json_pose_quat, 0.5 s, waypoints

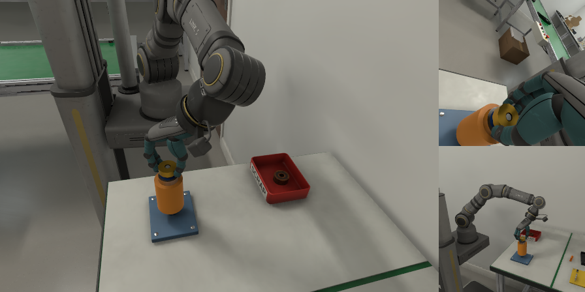R 88 -429 138, 0 0 -100, -85 53 0, 27, tips 13 19 104, 19 58 106, 3 58 106. Camera 116 -794 467, 14 78 -61, 99 -14 4
{"arm": {"position": [0.088, -0.429, 0.138], "rotation": [0.001, 0.487, -0.873, 0.000], "gripper": 0.027, "thumb": [0.013, 0.019, 0.104], "index": [0.019, 0.058, 0.106], "middle": [0.003, 0.058, 0.106]}}

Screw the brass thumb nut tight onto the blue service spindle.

{"arm": {"position": [0.089, -0.429, 0.138], "rotation": [-0.003, 0.492, -0.870, -0.002], "gripper": 0.012, "thumb": [0.014, 0.024, 0.103], "index": [0.017, 0.054, 0.105], "middle": [0.003, 0.056, 0.105]}}
